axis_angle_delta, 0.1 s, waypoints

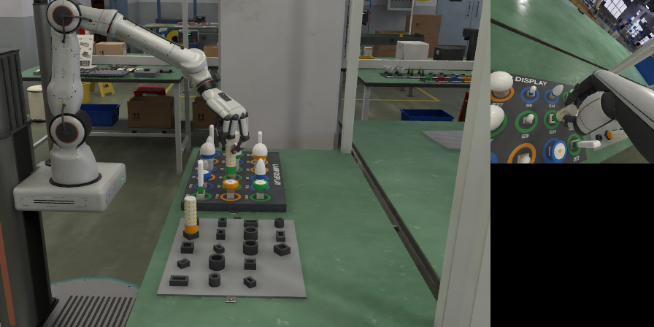R 586 2 166, -1 -1 -100, 87 -49 0, 22, tips 22 42 176, 34 85 178, 9 86 177, -14 61 79, -31 60 72. Base. Camera 678 -1632 662, -3 95 -32, 100 3 1

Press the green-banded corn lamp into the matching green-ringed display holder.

position: -0.1 -0.1 -0.6; rotation: 0.84 -0.35 0.42 0.6; gripper: 0.7; thumb: 0.4 2.4 -0.7; index: -0.3 -1.5 -0.5; middle: 0.0 -0.9 -0.4; ring: 0.0 0.0 0.0; little: 0.1 -0.1 0.1
base: 0.0 0.0 0.0
